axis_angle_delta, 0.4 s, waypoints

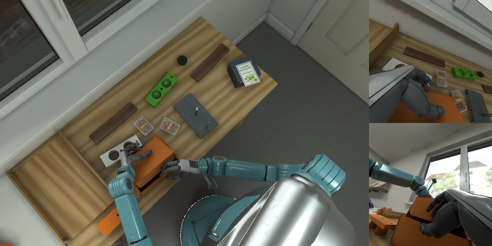R 401 48 100, 38 83 -42, 57 15 81, 29, tips 16 23 124, 21 70 125, 3 65 121. L 546 46 108, -7 -88 -46, -83 -21 51, 54, tips 15 -10 125, 21 -83 126, 5 -75 123. Base. Camera 257 155 1319, 20 -25 -95, -69 -72 4

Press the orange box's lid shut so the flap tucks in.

right position: -0.8 -0.2 -0.3; rotation: -0.10 0.98 -0.19 0.9; gripper: 3.1; thumb: 0.0 0.0 0.0; index: 0.0 0.1 0.0; middle: -0.2 0.6 0.4
left position: -0.6 0.2 -1.2; rotation: 0.04 -1.00 0.04 13.5; gripper: 6.0; thumb: -0.1 0.0 0.0; index: 0.0 0.0 0.0; middle: -0.1 -1.1 0.3
base: 0.0 0.0 0.0
